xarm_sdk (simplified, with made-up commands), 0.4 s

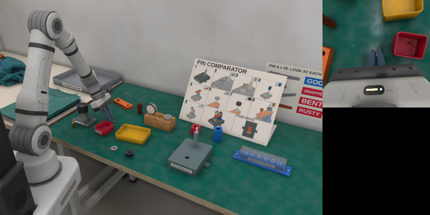R 453 -149 15, -8 -42 -90, -98 20 0, 5. Camera -673 -610 746, 86 16 -49, 18 -98 0
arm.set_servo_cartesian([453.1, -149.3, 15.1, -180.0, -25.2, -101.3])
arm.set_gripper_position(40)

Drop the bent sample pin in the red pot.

arm.set_servo_cartesian([452.0, -149.2, 30.9, -179.9, -25.2, -101.4])
arm.set_gripper_position(0)
